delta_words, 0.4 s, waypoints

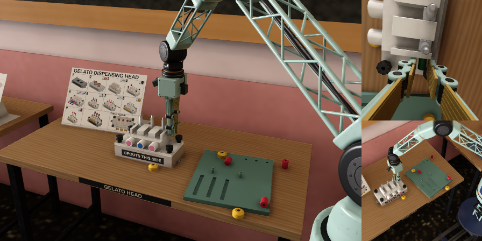R -21 636 1368, 1 100 0, 37 0 93, 23. Base. Camera 765, 1 40 92, 100 -2 0

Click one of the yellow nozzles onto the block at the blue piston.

R right 2 up 20 near 1 tipaway 0 close 1 B500500500
